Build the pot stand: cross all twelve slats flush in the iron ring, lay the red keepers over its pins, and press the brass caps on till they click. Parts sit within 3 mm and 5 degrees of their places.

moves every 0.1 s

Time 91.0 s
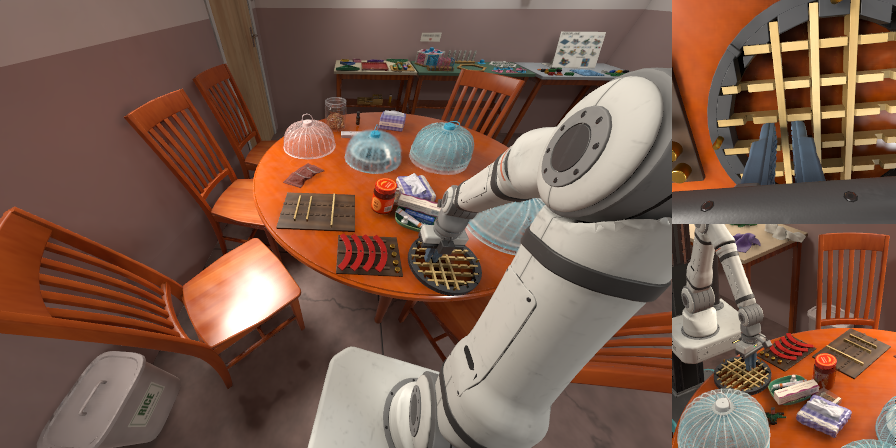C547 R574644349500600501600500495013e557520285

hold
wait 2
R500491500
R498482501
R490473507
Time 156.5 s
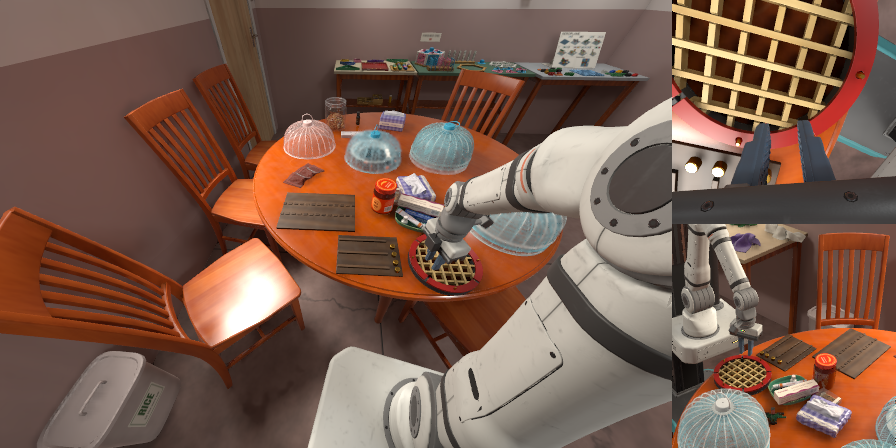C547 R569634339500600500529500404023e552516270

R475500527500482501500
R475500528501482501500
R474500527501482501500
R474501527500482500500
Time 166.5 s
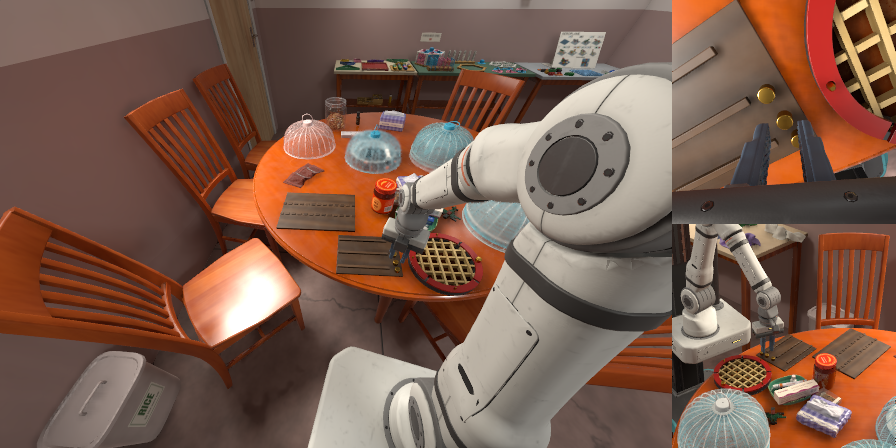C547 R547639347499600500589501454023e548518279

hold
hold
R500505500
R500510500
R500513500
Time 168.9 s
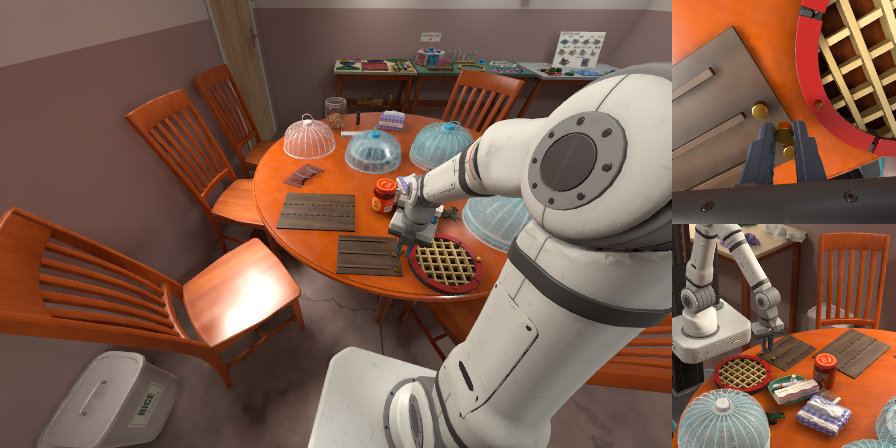C547 R553636351499600500589501454015e549518279

R539489525
R542497528
R542499528
R542500527
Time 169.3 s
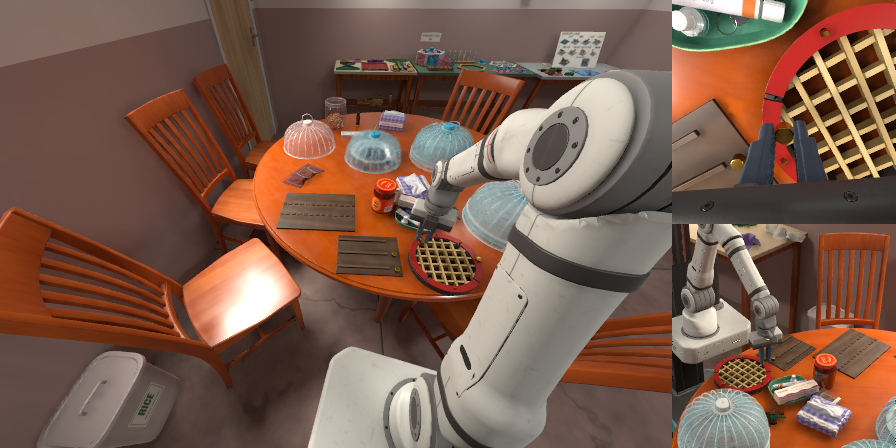C547 R570634362499600500589501454015e554520287

R541501527
R538503525
R532506521
R520509513
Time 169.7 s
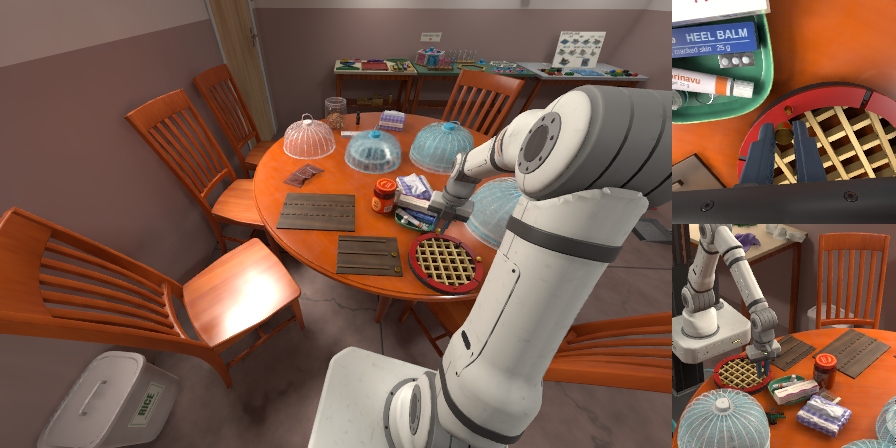C547 R583635371499600500589501454015e561525297

R509510506
hold
R501502500
hold
hold
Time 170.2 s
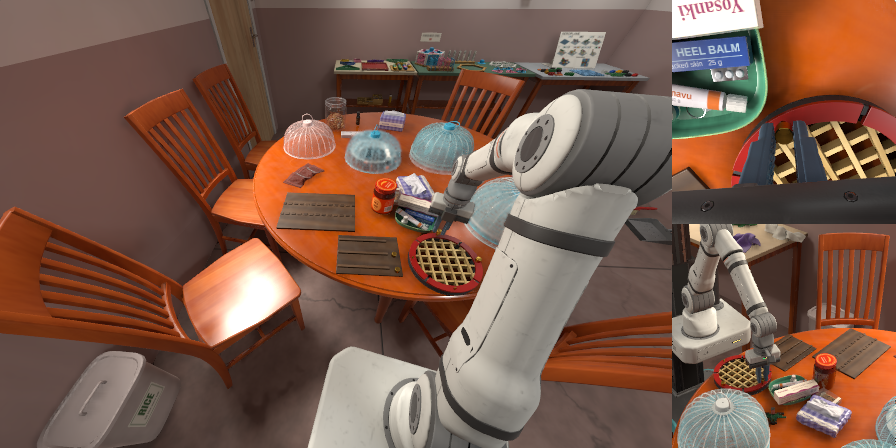C547 R586638373500600500589500454015e563527300

R499500500
R499501500
R500503500
R500505500
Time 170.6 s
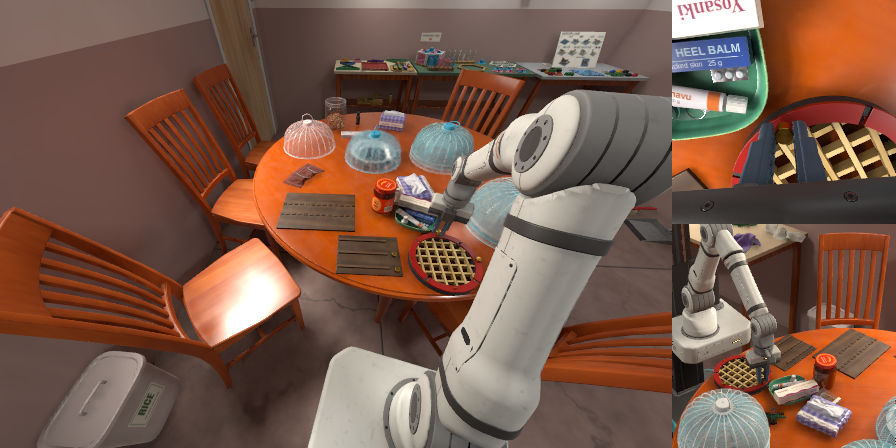C547 R586639373500600500589500454015e563527300

R500506500
R500506500
R500504500
hold
hold
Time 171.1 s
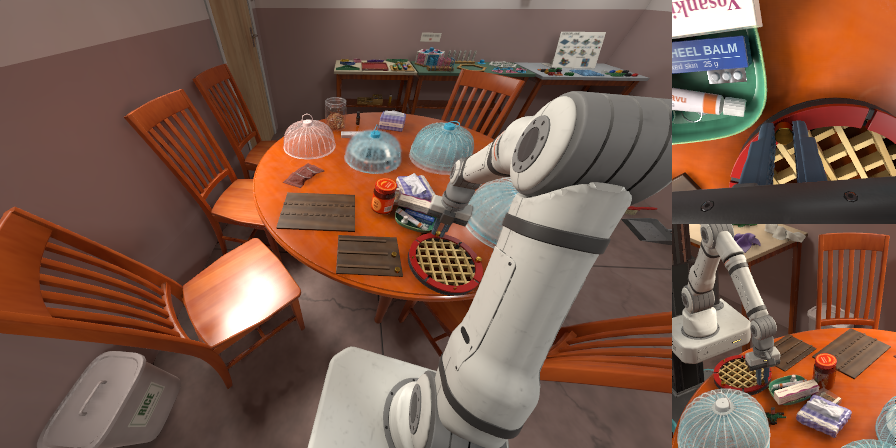C547 R586641373500600500589501454015e563528301

R500500500500500500510
R500499500500500500506
hold
hold
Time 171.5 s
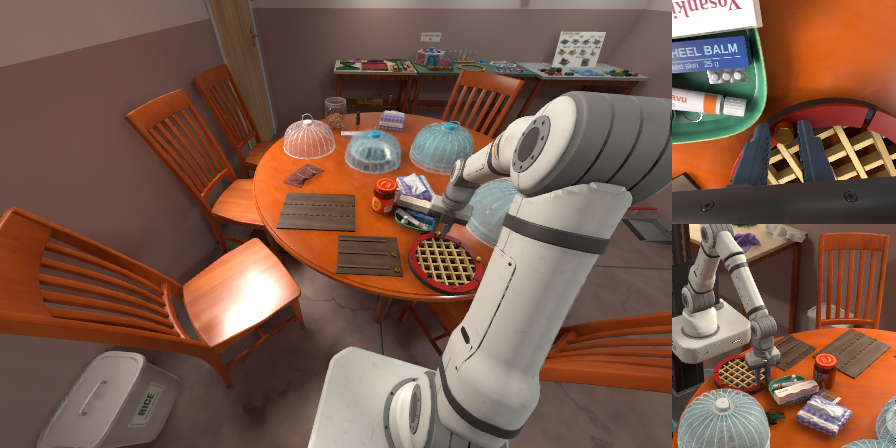C547 R586641373500600500589500454021e563528301

R500495500
R500491500
R500491499
R500495500500500500479
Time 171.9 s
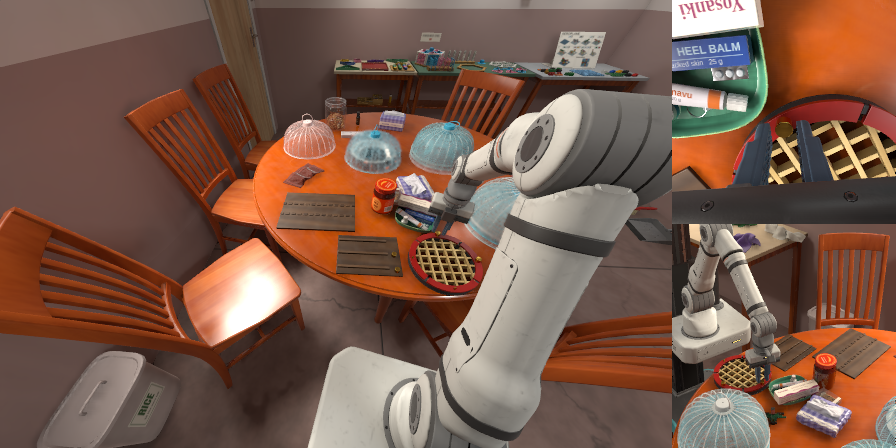C547 R586638373500600500589501454017e563527300

R500499500
hold
hold
R500501500
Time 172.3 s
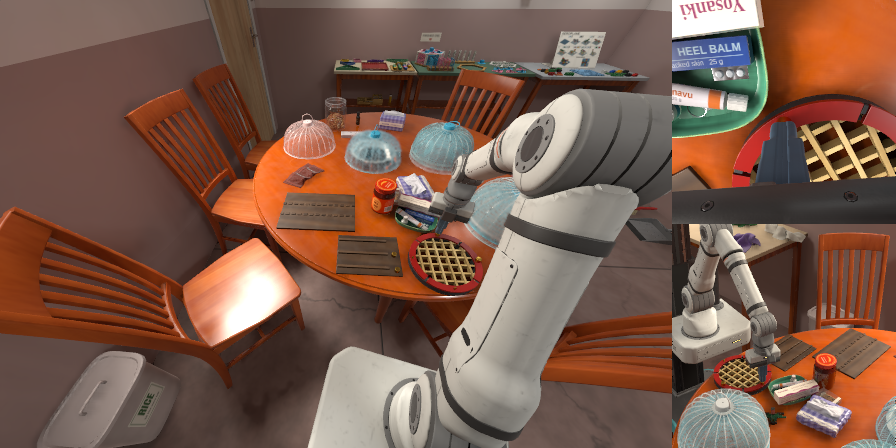C547 R586638373500600500589500454000e563527300

R500505500
R500509500
R500512500
R500515500
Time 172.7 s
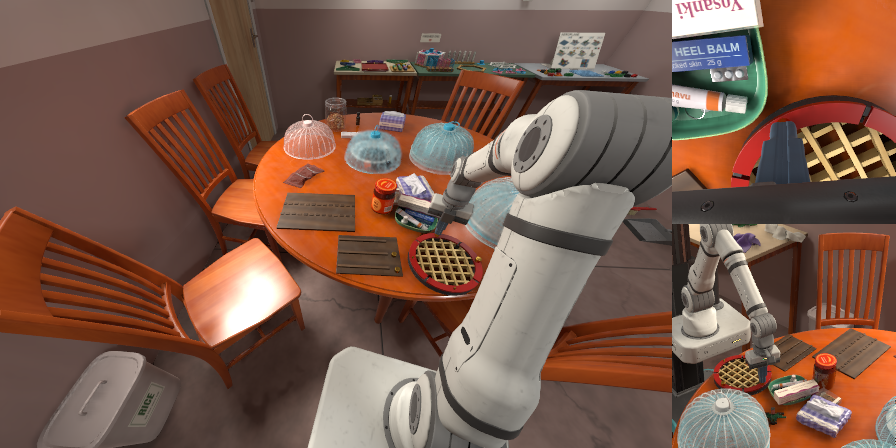C547 R586639373500600501589501454000e563527301

R500516500
hold
hold
R500507500
R498499498499501500500
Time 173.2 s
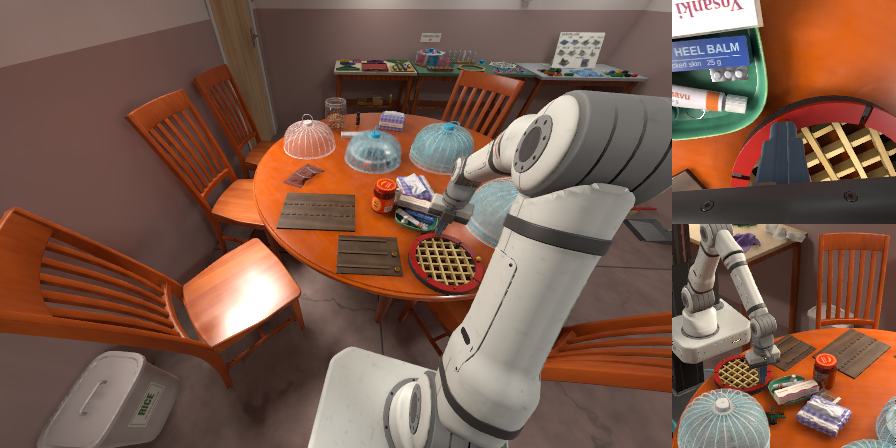C547 R586639373500600500589500454000e563527300

R488490490500506500500
R475483480500511500523
R465485472500515500500
R461494468500517500500
